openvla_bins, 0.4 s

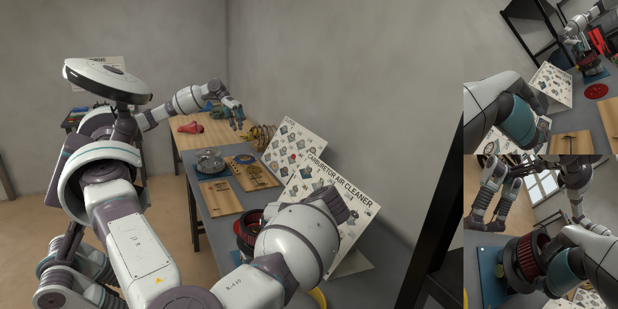R 146 242 891, 10 63 77, -85 -34 39, 7, tips 21 44 153, 33 70 154, 10 72 154. L 29 -139 1421, 25 96 13, -58 4 81, 12, tips 22 -35 153, 23 -81 155, 9 -54 92. Base. Camera 774, -1 -90 -43

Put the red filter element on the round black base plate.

128 141 135 128 128 128 0 128 128 128 128 128 128 128 128 128 128 128 128 128 128 128 27 128 128 128 128 128 128 128 128 128 128 128 128
